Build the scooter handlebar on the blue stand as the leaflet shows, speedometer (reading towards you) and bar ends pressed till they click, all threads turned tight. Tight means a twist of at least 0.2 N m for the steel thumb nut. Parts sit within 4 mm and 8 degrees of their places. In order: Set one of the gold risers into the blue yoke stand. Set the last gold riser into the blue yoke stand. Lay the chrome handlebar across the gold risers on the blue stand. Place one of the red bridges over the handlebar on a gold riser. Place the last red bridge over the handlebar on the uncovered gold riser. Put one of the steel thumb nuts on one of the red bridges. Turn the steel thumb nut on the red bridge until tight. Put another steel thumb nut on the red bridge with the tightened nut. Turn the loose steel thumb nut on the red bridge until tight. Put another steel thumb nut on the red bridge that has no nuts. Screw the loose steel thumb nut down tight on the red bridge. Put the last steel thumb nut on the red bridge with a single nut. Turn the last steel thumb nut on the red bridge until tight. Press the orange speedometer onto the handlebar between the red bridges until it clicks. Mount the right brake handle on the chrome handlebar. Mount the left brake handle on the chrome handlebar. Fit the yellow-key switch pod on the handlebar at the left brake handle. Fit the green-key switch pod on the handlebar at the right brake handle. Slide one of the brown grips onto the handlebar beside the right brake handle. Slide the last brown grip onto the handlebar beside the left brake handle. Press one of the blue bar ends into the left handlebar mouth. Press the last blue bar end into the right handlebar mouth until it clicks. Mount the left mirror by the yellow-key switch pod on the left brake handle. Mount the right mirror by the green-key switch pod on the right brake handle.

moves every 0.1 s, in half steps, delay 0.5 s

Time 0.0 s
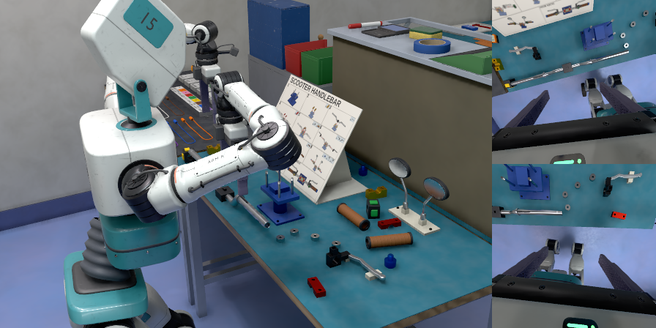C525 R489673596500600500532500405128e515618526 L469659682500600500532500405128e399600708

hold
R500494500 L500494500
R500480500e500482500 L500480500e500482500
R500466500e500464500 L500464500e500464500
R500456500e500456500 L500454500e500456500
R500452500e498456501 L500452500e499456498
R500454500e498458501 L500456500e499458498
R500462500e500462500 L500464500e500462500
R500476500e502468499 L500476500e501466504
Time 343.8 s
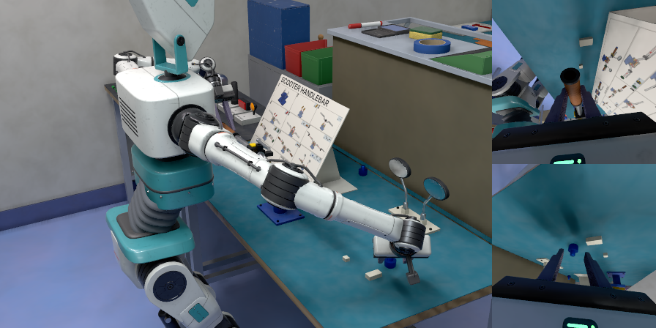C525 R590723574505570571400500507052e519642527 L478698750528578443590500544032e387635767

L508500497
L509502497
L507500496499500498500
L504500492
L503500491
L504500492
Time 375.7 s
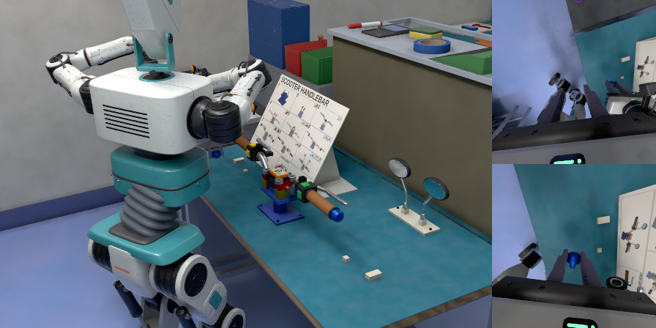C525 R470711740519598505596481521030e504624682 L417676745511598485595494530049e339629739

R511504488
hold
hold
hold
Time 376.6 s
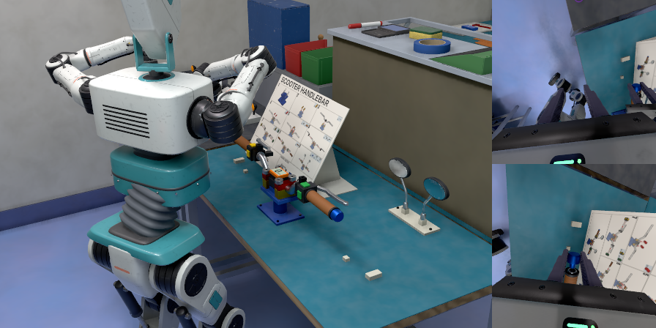C525 R482700744531594515584465541030e508615679 L417676745511598485595494530049e339629739

R505498490
R505500490
R504500492
hold
hold
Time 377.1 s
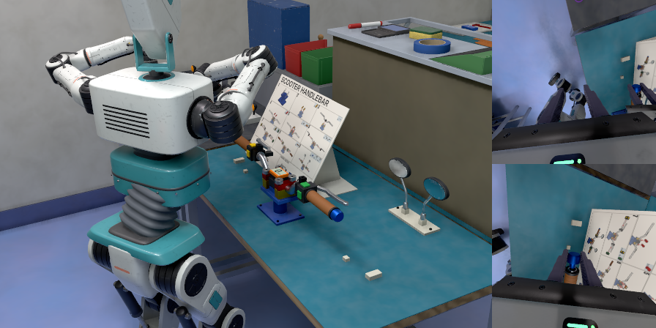C525 R483700743531594514584466541030e510615679 L417676745511598485595494530049e339629739

hold
R504500492
R506500485
R509500482
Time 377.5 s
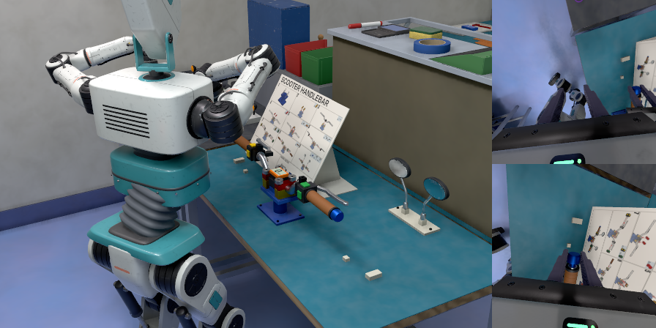C525 R484700741531594515584466541030e511614678 L417676745511598485595494530049e339629739

R510498480
R510498478
R512500473
R515500470
R515500468
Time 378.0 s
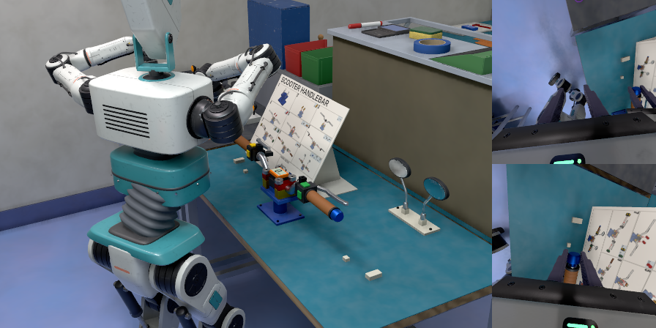C525 R484700741531594515584466541030e512614677 L417676745511598485595494530049e339629739

R515500470 L503498497
hold
hold
hold
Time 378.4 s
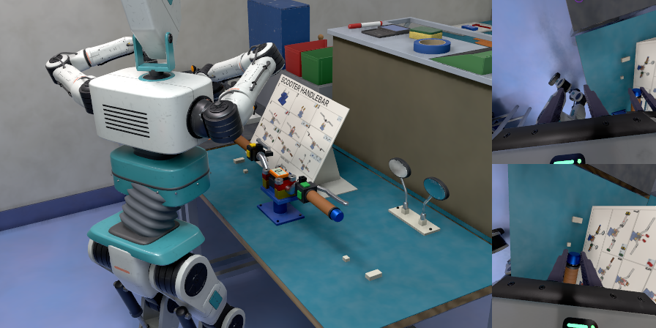C525 R485700739530594517584466541030e515612675 L417676745511598485595494530049e338629739

R510500480
R505500490 L500496494
R502500499 L499498496
R498500507
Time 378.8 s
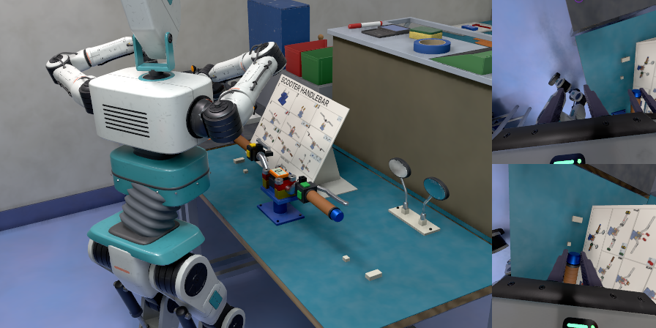C525 R485700739529594518584466541030e516612675 L417676745511598485595494530049e339629739

R498500507 L500500500
hold
hold
R499500503500500500500 B500500500
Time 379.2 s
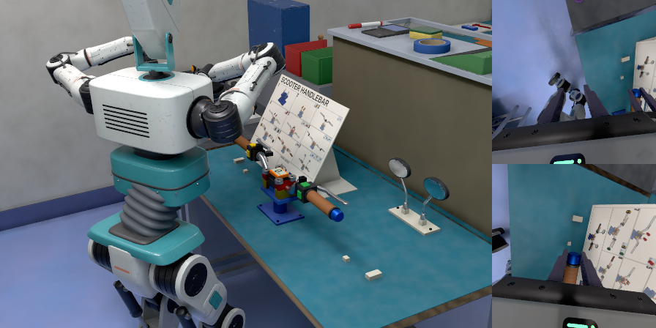C525 R485700739530594516585466541030e514613676 L417676745511598485595494530049e339629739

R499500503
hold
hold
R500500500
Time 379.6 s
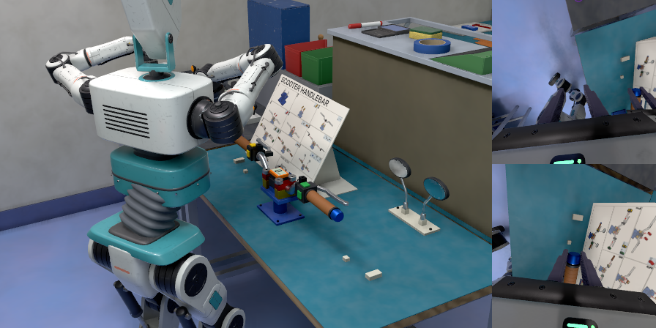C525 R485700739531594514585466541030e513614677 L417676744511598486595494530049e339629739

hold
hold
hold
R500500500500500500518
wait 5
R498496501
R491478503502500499500
R487458500502500499486
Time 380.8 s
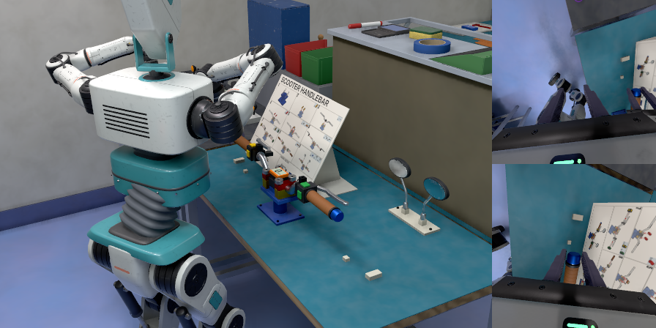C525 R485700739531594514585466541047e513614677 L417676744511598485595494530049e339629739

R496442482503504501500
R516436465504510505500
R538444450506520506500
R558456439509526508500
R566464432511530509500
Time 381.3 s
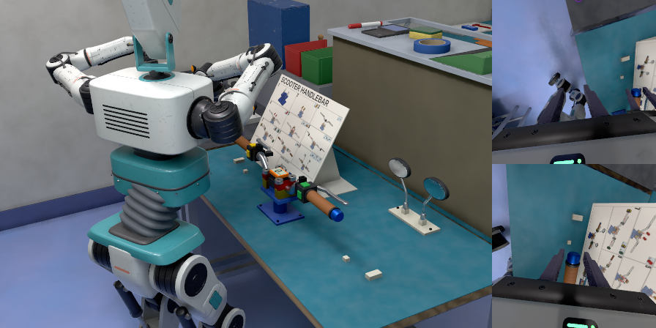C525 R484697739531594515585465541048e512611676 L417676745511598485595494530049e339629739

R567468429513532508500
R567472427513532506500e562474419
R567478427513534506500e556478414
R569484429513536506500
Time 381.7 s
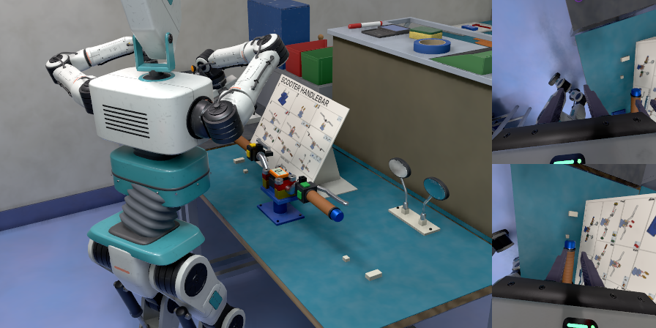C525 R488685732530594515588467532034e519604670 L417676744511598485595494530049e339629739

R573488427514536504500
R575492429516536503500
R576496431515538501500
R577504434515538501500e533516407
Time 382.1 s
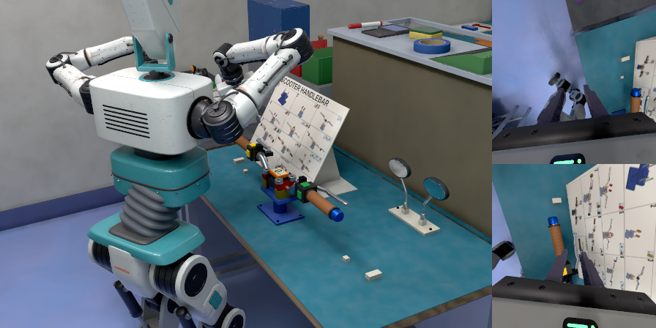C525 R502678717528594519595470508034e535598652 L417676744511598485595494530049e339629739

R580510438516538499500
R584514441516538497500
R584518443516536497500
R586524446515536495500
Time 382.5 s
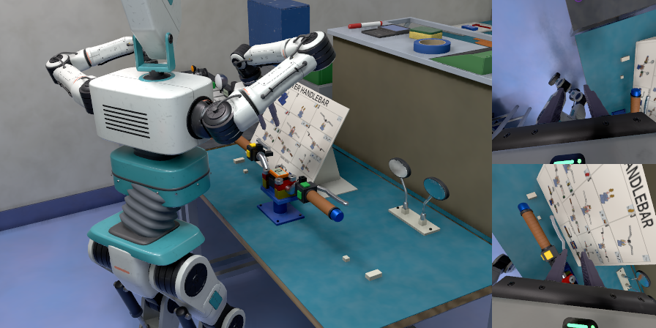C525 R520675699530592523594476474034e550599626 L417676744511598485595494530049e339629739

R586528448515536495500
R587532452515534493500e503552432
R586538455514532491500e499554439
R585540459512532492500e499560446
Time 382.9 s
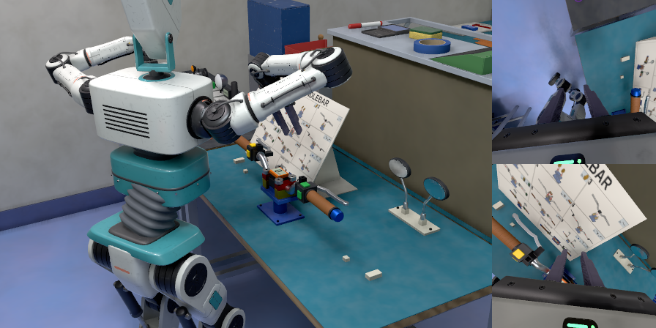C525 R538677685538589525582481446034e556607605 L417676744511598485595494530049e339629739

R588544460512532492500e494552458
R587546465511530490500e494542462
R585548465510528491500
R584550468510526491500
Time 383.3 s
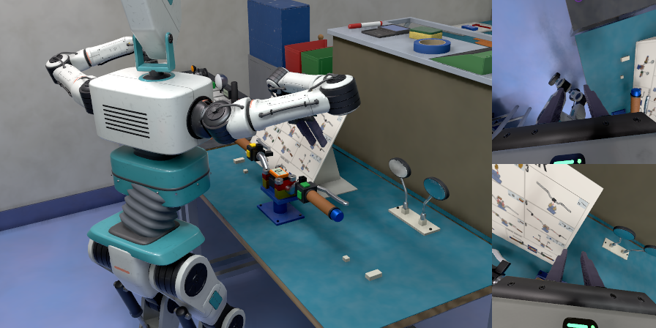C525 R555683675546585525566485426034e557616592 L417676744511598485595494530049e339629739

R583552471510526491500
R583556471508524491500
R581556471508522491500
R576554475508520491500
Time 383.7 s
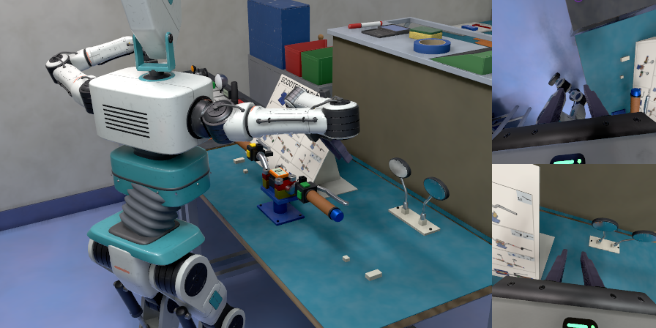C525 R575692666557580520546490412034e556628581 L417675744511598485595494530049e339629739

R568550477506518492500
R553538482503514495500e505514515 Le500498500
R534524489503508497500e501512508
R515512495e499506503
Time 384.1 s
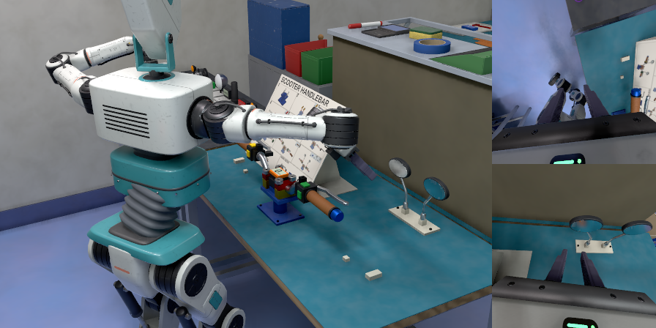C525 R596706658566574512524494403034e555633579 L417676745511598485595494530049e339629739

Re500504500
hold
hold
hold
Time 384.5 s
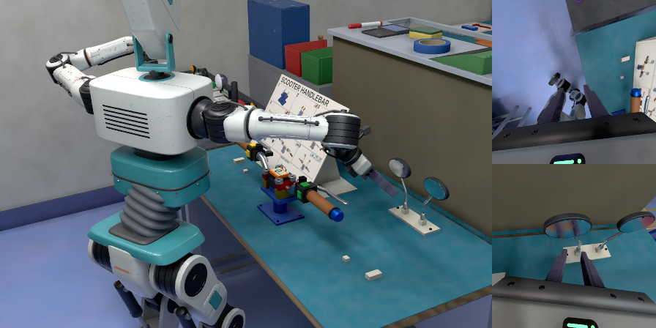C525 R609715654571571506513496401034e557635582 L417676745511598486595494530049e339629739

hold
R511512496498500501500
R525524492498498501500
R533530491498496501500
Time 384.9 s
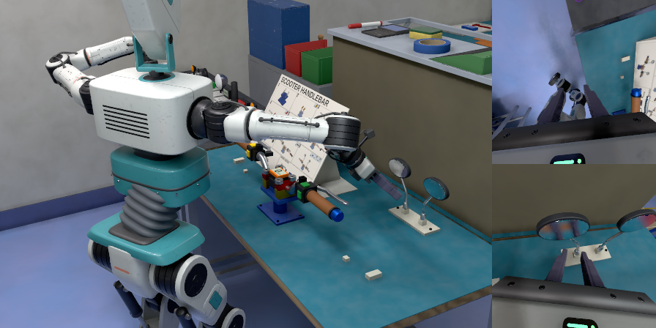C525 R610717654571570506511497401034e557636582 L417676745511598485595494530049e339629739

R534530493498496501500
R527526498
R519518500
R509510501
R503502501
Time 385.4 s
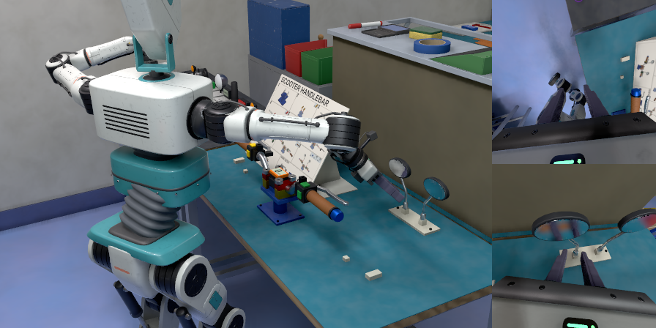C525 R614720652571570506512496401034e557636583 L417676745511598485595494530049e339629739

hold
R500500500500500500466
R500500500
hold
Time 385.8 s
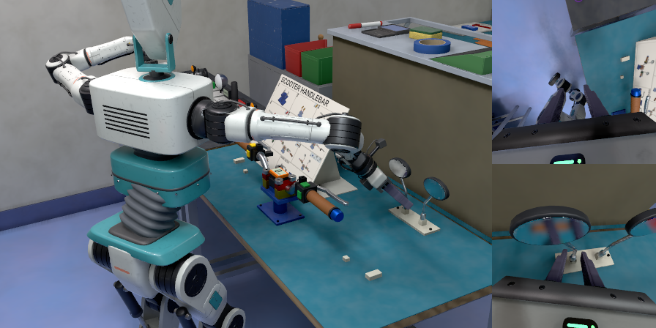C525 R619725652571571506513496401034e558637586 L417676745511598485595494530049e339629739

hold
hold
hold
R500498500
R500490500
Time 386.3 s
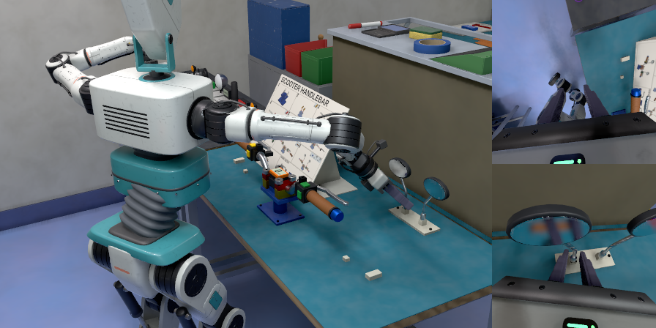C525 R619725652571571507514496401015e558637586 L417676745511598485595494530049e339629739

R500480500
R500474500
R500472500
R500474500
R500478500
R500488500
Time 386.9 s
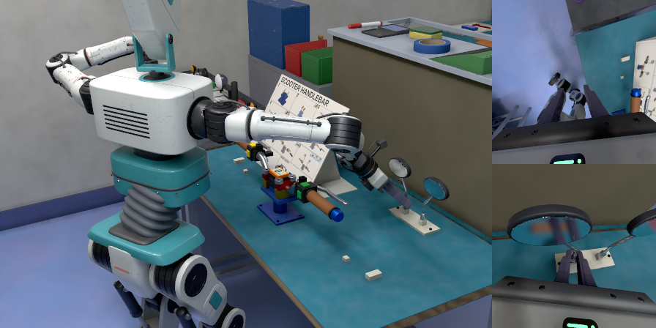C525 R619724652571571506514496401015e558637585 L417676745511598485595494530049e339629739

hold
hold
R484486501
R464472506
